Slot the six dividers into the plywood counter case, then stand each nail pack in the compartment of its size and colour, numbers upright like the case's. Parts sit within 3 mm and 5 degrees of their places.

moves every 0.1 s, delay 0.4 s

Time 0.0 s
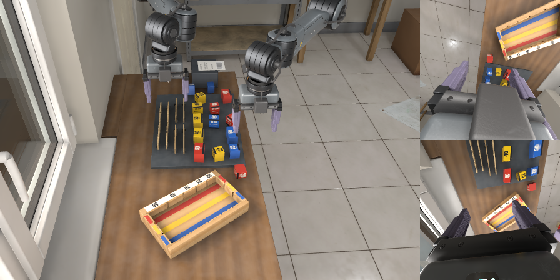C542 R471670485500600500600500507094e454617565 L533675457500600500400500493094e587621530

hold
B502501497
B507505488
B513511476
B520516465
B526520455
B531523446
B536526438
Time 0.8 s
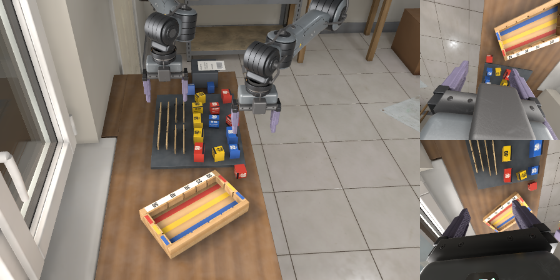C542 R471670485500600500600500503094e457617566 L531675455500600500400500497094e589621525

B540529432
B542531427
B544531424
B544531424
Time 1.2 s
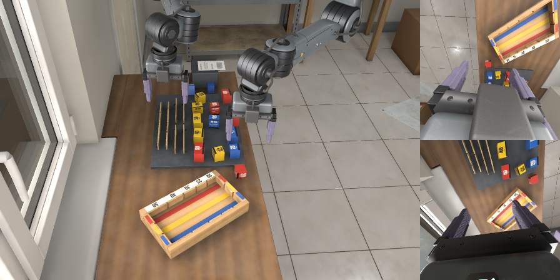C542 R471670484500600500599500487094e470617566 L526675445500600500401500513094e594621504

B544531425
B542530428
B539528433
B535526440
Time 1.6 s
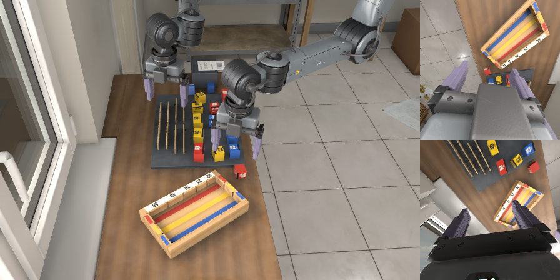C542 R471670483500600500593500464094e489617563 L515675432500600500407500536094e595621474

B530522448
B524518457
B518514467
B512510478
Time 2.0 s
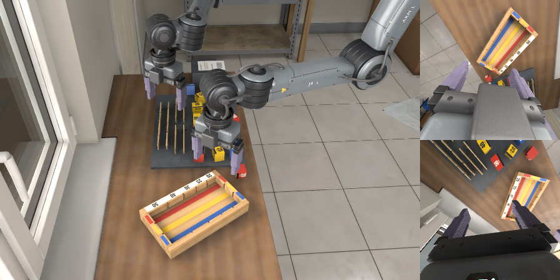C542 R471670481500600500584500446094e505617556 L503675422500600500416500554094e590621447

B506505489
hold
hold
hold
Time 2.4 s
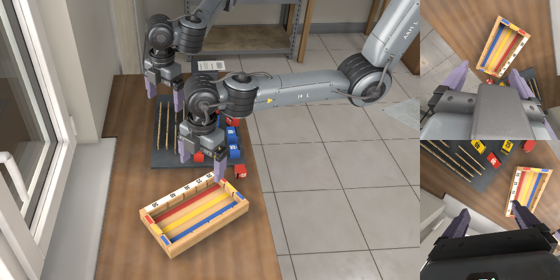C542 R470670481500600500578500437094e512617551 L496675418500600500422500563094e585621434

hold
hold
hold
R500501500 L500501500
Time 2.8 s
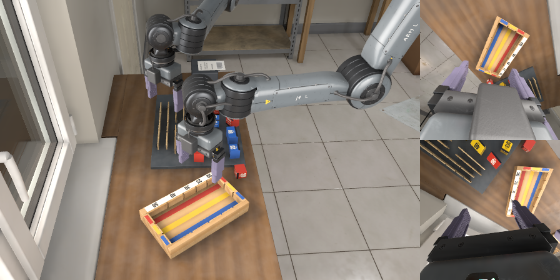C542 R470670481500600500577500437094e512617551 L496675419500600500423500564094e585621434

R500506500e500506500 L500506500e500506500
R500514500e499515501 L500514500e500515500
R500521500e500521500 L500521500e500521500
R500525500e504522498 L500525500e500521500
R500525500e505522497 L500525500e500520500
R500522500e502521499 L500522500e500520500
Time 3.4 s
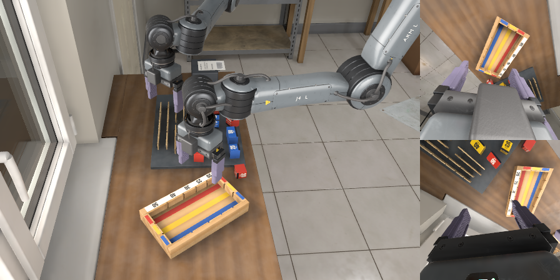C542 R470673481500600500577500436094e513620551 L496677419500600500423500564094e585624434

R500518500e497519502 L500517500e500520500
R500511501e492516505 L500511500e500518500
R500504500
hold
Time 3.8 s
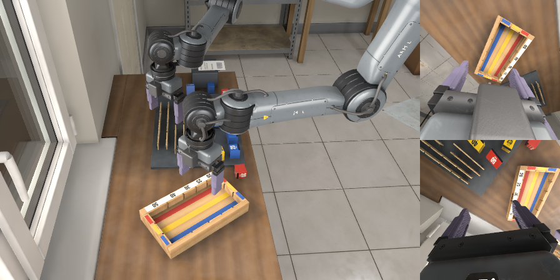C542 R470683481500600500577500437094e514630550 L496688419500600500423500564094e585633434

hold
hold
hold
R499500500
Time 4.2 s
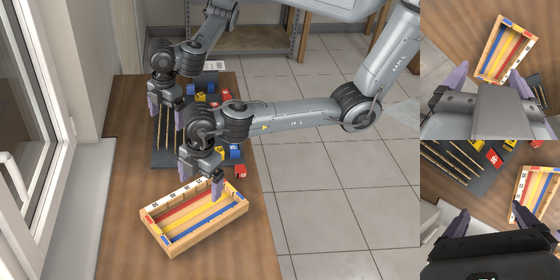C542 R470687481500600500577500437094e512634551 L496692419500600500423500564094e585638434

R497500500501499501500
R492501499501498504500
R486501497502496508500e490498503
R481501495503494511500e483496506
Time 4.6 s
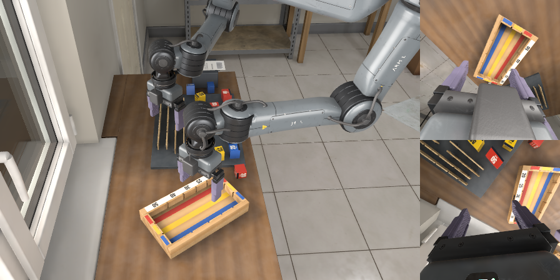C542 R470687481500600500577500436094e512634551 L496692419500600500423500564094e585638434

R476500492503492514500e477495507
R472499488502490516500e472493508
R471499484500488518500e469490508
R472500481499486519500e466486509
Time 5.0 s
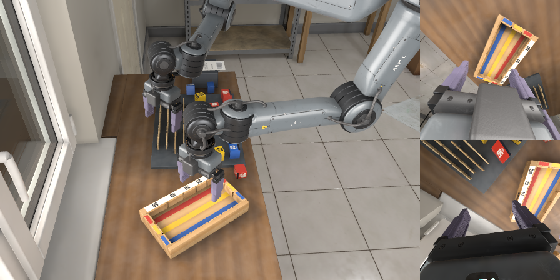C542 R465688480489599503580511441094e507633553 L496692419500600500423500564094e585638434

R475501478497484518500e463482510
R481503477495482516500e463480510
R489508480494480513500e463476510
R497514486494479509500e463472510
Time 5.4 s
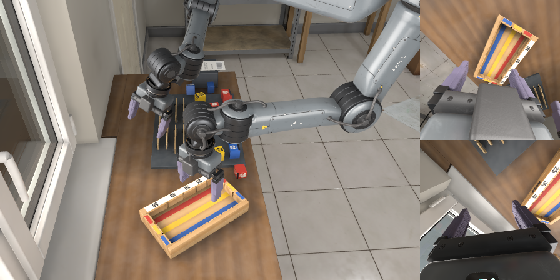C542 R452688473462593500583534457094e492628556 L496692419500600500423500564094e585638434

R505519496495478503500e463467511
R511525510497479498500e464463511
R514529526500482493500e467461510
R514530541503486488500e470459509
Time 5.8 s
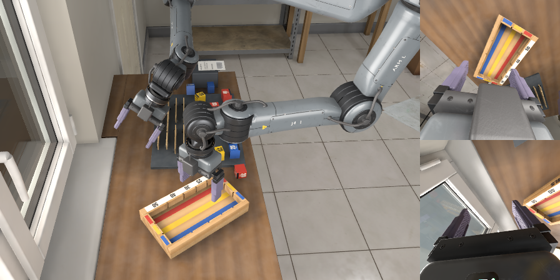C542 R446691465447582480584549478094e474618560 L496692419500600500423500564094e585638434

R513529555506489485500e473458507
R511524566509493484500e476457506
R509518573512497484500e481460505
R507511575513501485500e485463504
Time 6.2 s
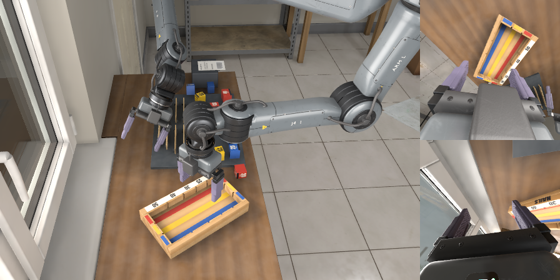C542 R451703475462586467591541502094e460601564 L496692419500600500423500564094e585638434

R505504572513503487500e489467504 L500500500
R503499565512504489500e492472503
R502497556511505490500
R502495542509505493500
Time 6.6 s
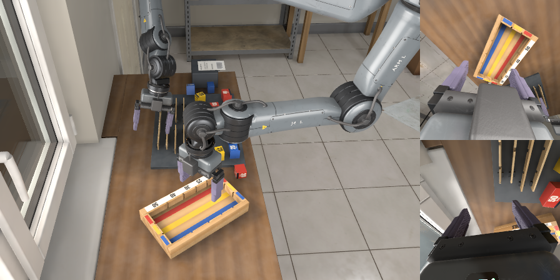C542 R455711506485597480598518512094e451583566 L496692419500600500423500564094e585638434

R502496528506503496500
R501498515503501498500
hold
hold
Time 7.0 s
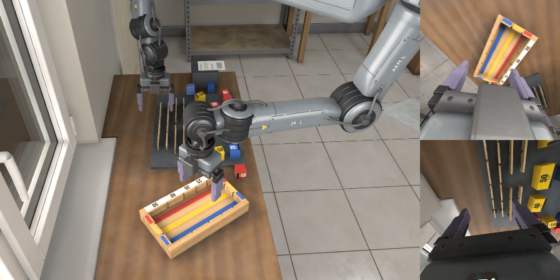C542 R456710531498600497600502506094e449573568 L496692419500600500423500564094e585638434

hold
hold
hold
hold
hold
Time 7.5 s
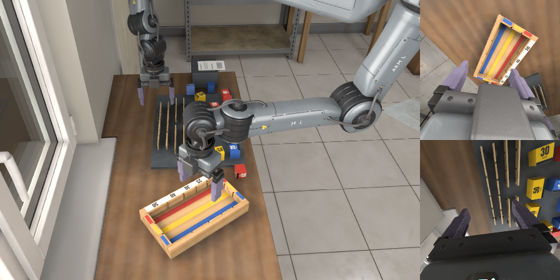C542 R456709534500600500600500505094e448571568 L496692419500600500423500564094e585638434

R500500500500501500460 L503500496
R500500500500501500460 L508500489
R501500500500500500460 L518500475
L527500462
R500503499501500499500 L534501453
R500507500501501499460 L537500449
R500512499500501500460 L538500447
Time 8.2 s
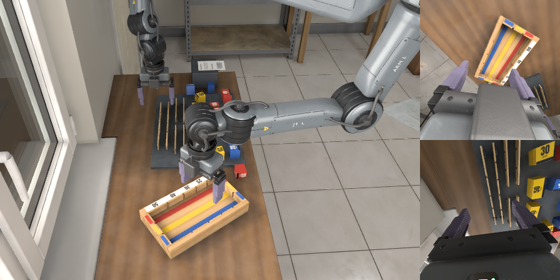C542 R456709534500600500600500504094e448571568 L498692415500600500423500564094e588639433

R500517500500500500467 L538500447
R500520500 L538500447
R500520500 L537500448
R500520500 L533500454
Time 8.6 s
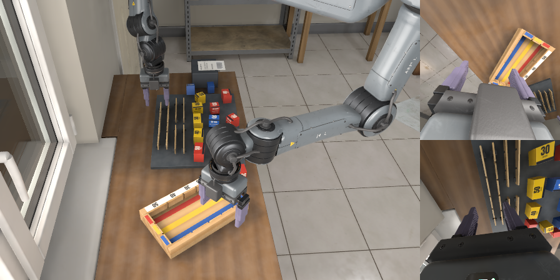C542 R456711534500600500600500504043e449574567 L514692394500600500423500564094e596641432

R500520500 L527500462
R500520500 L516500476
R500520500 L507500489
R500519501 L502500497
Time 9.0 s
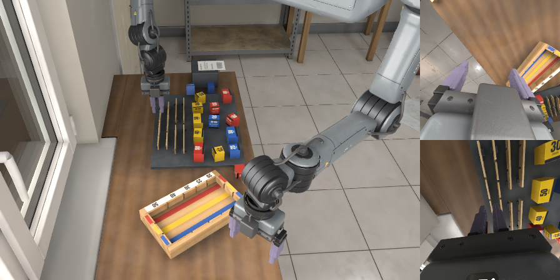C542 R456720534501600500600499504017e451583566 L530692371500600500423500564094e598641430

R500518501e503515493
R500515500
R499510499
hold
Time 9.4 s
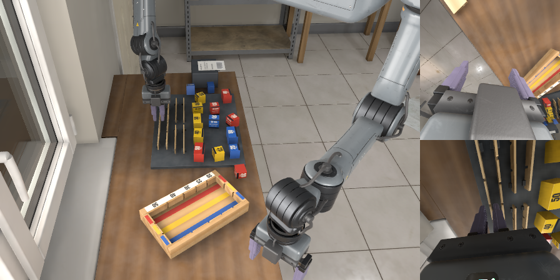C542 R456729534501600500600499504017e454591565 L537692362500600500423500564094e598640428

R500501500500500500483
hold
hold
hold
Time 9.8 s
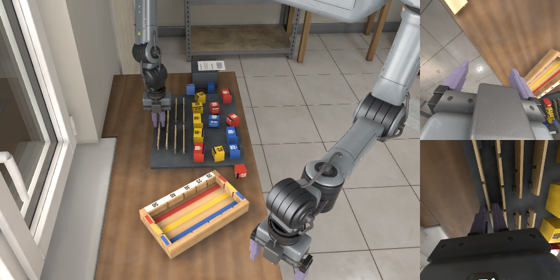C542 R456735534500600500600500504017e454595563 L537692362500600500423500564094e598640428

hold
hold
hold
hold
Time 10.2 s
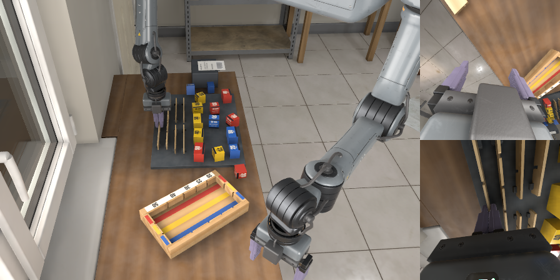C542 R456735534500600500600499504004e454595563 L537692362500600500423500564094e598640428

R500493500
R500485500
R499471501
R500460499500499500500
R504463490500493500500
R509473477500487500500
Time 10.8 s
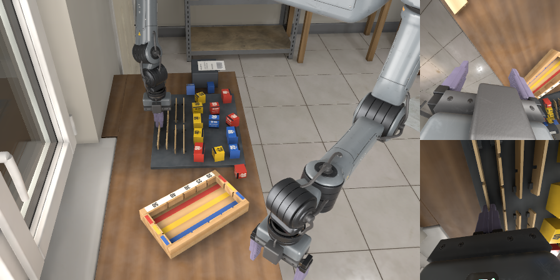C542 R457733534500600500600500504003e453592564 L537692362500600500423500564094e598640428

R516486460500478499500
R520495447500469499500
R522500440500465500500
R523500439500464500500
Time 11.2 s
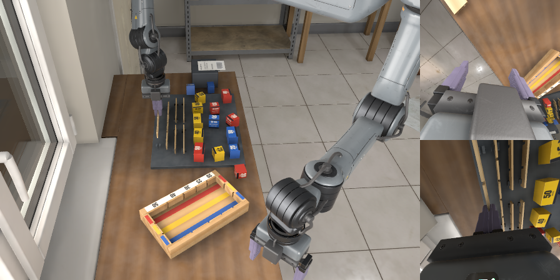C542 R458718531500600500599500511003e450581566 L536692362500600500423500564094e598640428

R523500439500464500500
R522500439500465500500
R522501439500465500500e501534454
R523500439500464500500
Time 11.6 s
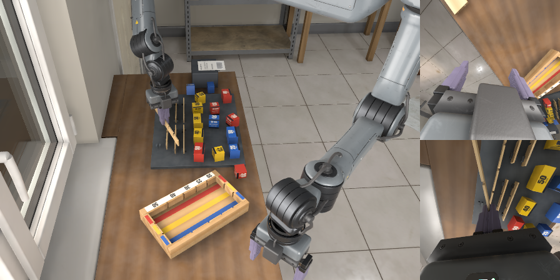C542 R466716508500600500583499555003e450594558 L537692362500600500423500564094e598640428

R522500439500464500500
R523500439500464500500
R523500439500465500500
R523500439500465500500
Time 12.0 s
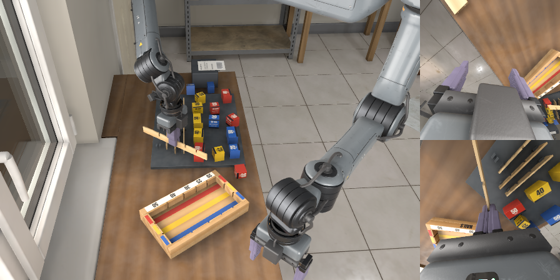C542 R476716481500600500542499591003e451609539 L537692362500600500423500564094e598640428

R522501440500465500500
R521504444500467500500
R516514457500474500500
R511523471499482500500
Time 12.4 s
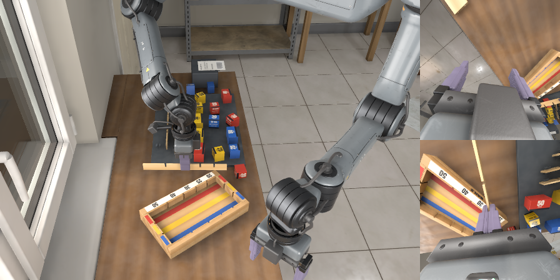C542 R487716453500600501487499599003e456618512 L537692362500600500423500564094e598640428

R505522486499491500500
R501516496
R500508500
hold
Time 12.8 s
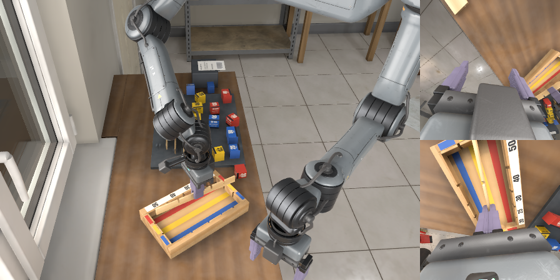C542 R495720431500600501445499584003e464620490 L537692362500600500423500564094e598640428

hold
hold
hold
hold
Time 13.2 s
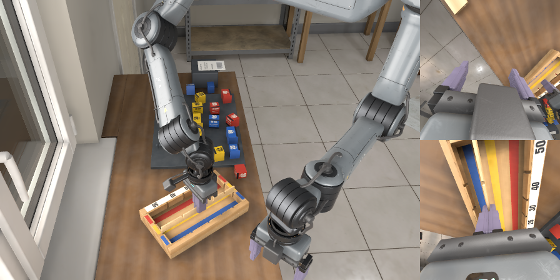C542 R496726429500600500441500581003e466621489 L537692362500600500423500564094e598640428

hold
R500501501
R500503502500499500500
R500507501
R500510500
R501511500
R500512500
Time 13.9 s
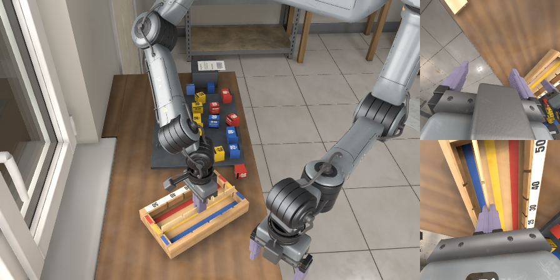C542 R496726429500600500441500581003e466621489 L537692362500600500423500564094e598640428

R500511500
R500509500
R500505500
R500502500
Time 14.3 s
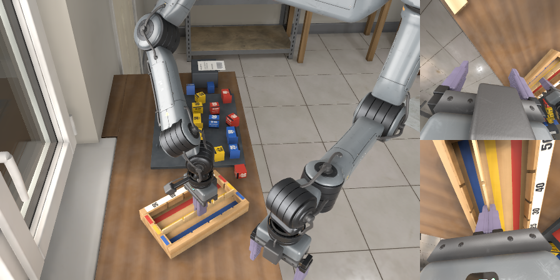C542 R496731429500600500441500581003e468622488 L537692362500600500423500564094e598640428

hold
hold
R500501500500500500510
hold
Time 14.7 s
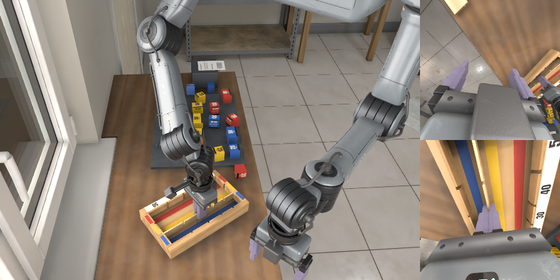C542 R496734429500600500441500580003e469623487 L537692362500600500423500564094e598640428

hold
hold
hold
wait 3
R500493500
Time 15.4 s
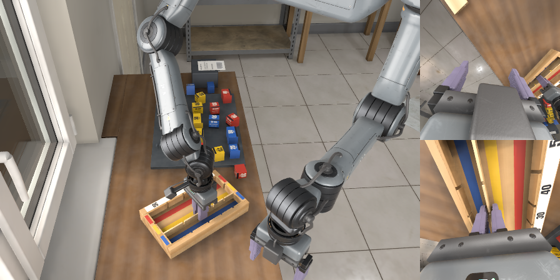C542 R496734430500600500441500580013e469623487 L537692362500600500423500564094e598640428

R500485500
R499472501
R499463504500499500504
R495469514500496500500
R491482528501493500500
R487492545501489500500
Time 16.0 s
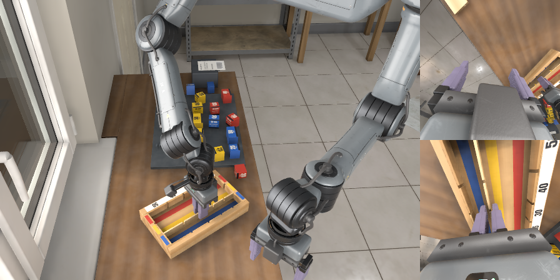C542 R496729430500600500441500581013e466621489 L537692362500600500423500564094e598640428

R484498557500485500500
R481501563500483500500
R481501563500483500500
R482500562500483500500
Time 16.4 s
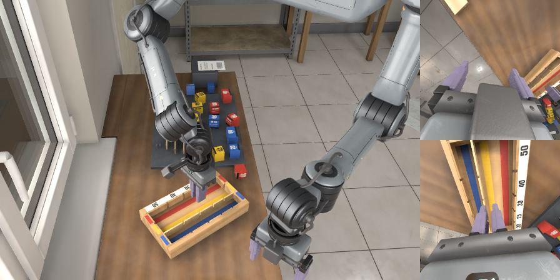C542 R493718438500600500434500576017e457617500 L537692362500600500423500564094e598640428

R482500562500484500500
R481501562500484499500
R482501562500483499500
R482500562500483500500
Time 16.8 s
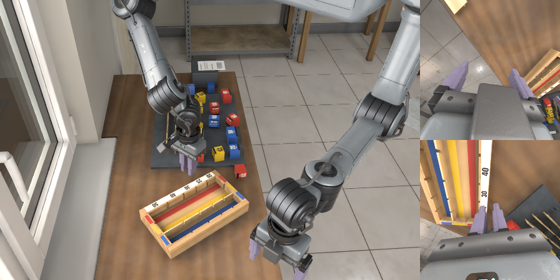C542 R485717466499600500417499556017e447608523 L537692362500600500423500564094e598640428

R481500562500483500500
R481500562500483500500
R482500561500483500500
R483502558500484500500
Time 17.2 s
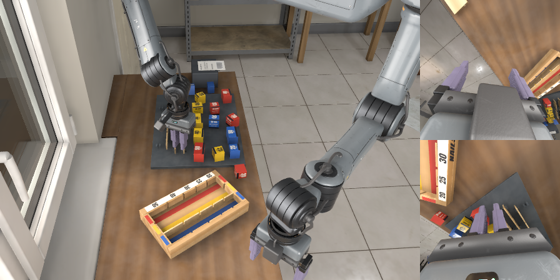C542 R477718493500600500406500534017e443595543 L537692362500600500423500564094e598640428

R484504552500486500500
R489512537500490500500
R494519520500494500500
R499516506
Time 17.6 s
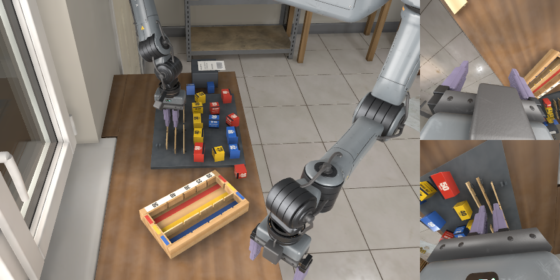C542 R468718521500600500400500509017e445582557 L537692362500600500423500564094e598640428

R499508501
hold
hold
hold
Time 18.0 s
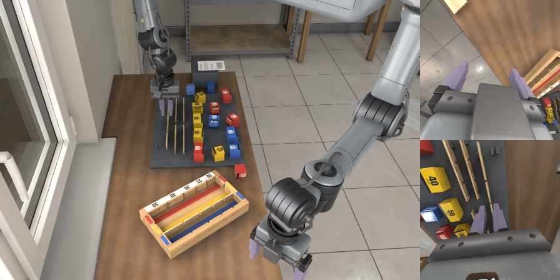C542 R464723535500600500400500495017e446584558 L537692362500600500423500564094e598640428

hold
R500500500
hold
hold
R500504500e498503495
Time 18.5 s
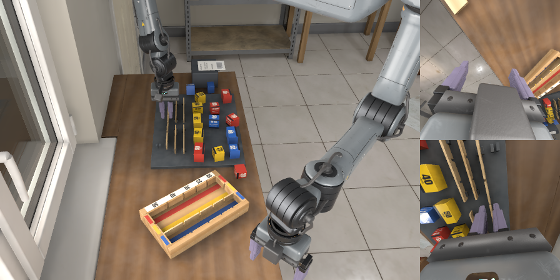C542 R464725535500600500400500496017e446584558 L537692362500600500423500564094e598640428

R500510500
R500517499
R501523500
R501520500
R500512500
R499505500
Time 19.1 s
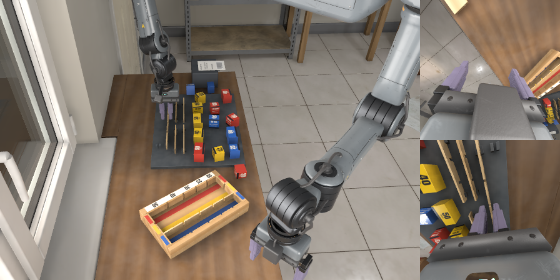C542 R464728535500600500400500495017e446588555 L537692362500600500423500564094e598640428

hold
hold
R501500501500500500483
hold
